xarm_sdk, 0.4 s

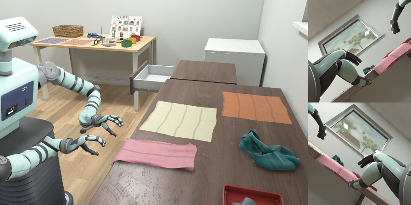R 553 -50 824, 83 21 -51, 52 1 85, 54, tips 13 6 104, 18 73 105, 4 72 105. L 560 113 818, 85 -24 -47, -48 4 -88, 53, tips 13 -6 105, 18 -72 105, 3 -72 106. Base. Camera 1004 -803 1437, -25 87 -43, 96 28 0
right.set_servo_cartesian([552.9, -49.7, 824.1, 121.0, -5.8, 100.8])
right.set_gripper_position(567)
right.move_thumb(12.6, 6.3, 104.3)
right.move_index(17.5, 72.7, 105.5)
right.move_middle(3.8, 72.5, 105.2)
left.set_servo_cartesian([560.0, 113.3, 818.4, -118.2, -4.8, -103.3])
left.set_gripper_position(564)
left.move_thumb(12.8, -6.4, 104.5)
left.move_index(17.8, -72.5, 105.4)
left.move_middle(3.4, -72.4, 105.5)
base.move(0.0, 0.0, 0.0)

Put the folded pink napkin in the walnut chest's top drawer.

right.set_servo_cartesian([580.9, -64.9, 797.7, 111.9, -5.4, 104.6])
right.set_gripper_position(569)
right.move_thumb(12.6, 6.0, 104.3)
right.move_index(17.5, 72.8, 105.5)
right.move_middle(3.8, 72.7, 105.2)
left.set_servo_cartesian([579.8, 68.3, 796.1, -111.8, -5.2, -103.3])
left.set_gripper_position(568)
left.move_thumb(12.9, -5.5, 104.5)
left.move_index(17.8, -72.6, 105.4)
left.move_middle(3.4, -72.6, 105.6)
base.move(0.0, -0.1, 0.0)
